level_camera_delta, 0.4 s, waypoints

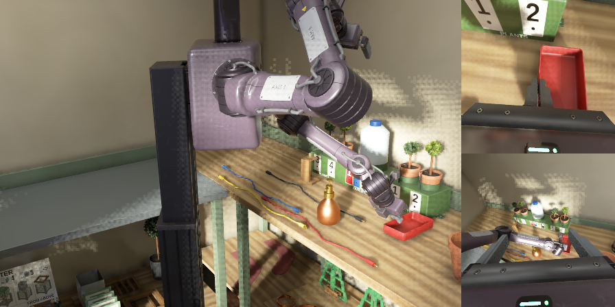R 298 136 1233, 42 50 76, 84 11 -54, 110. L 543 726 1412, 53 77 36, 56 0 -83, 2. Base. Camera 758, -1 32 95, 100 4 0

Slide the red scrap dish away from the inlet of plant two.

R500500500500500500500 L504506489501500499502 B500500500
